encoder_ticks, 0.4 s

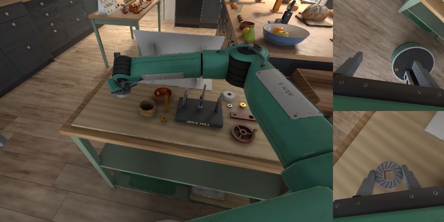R joints 92 12 -98 84 -118 62 61, 716 71 87, 54 20 -82, 35 -94 0, 57. L joints 97 81 -81 121 100 -104 42, 436 420 191, 0 0 -100, 0 -100 0, 110. Torso joints 537. Base. Camera 134 -15 529, 68 -15 -72, -21 -98 0
3096,2186,928,3005,707,2752,2741,57,3157,2970,1132,3430,3184,869,2523,110,537,0,0,2048

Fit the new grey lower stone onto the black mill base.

3155,2309,933,3175,707,2862,2893,47,3157,2970,1132,3429,3184,868,2523,110,536,0,0,2048
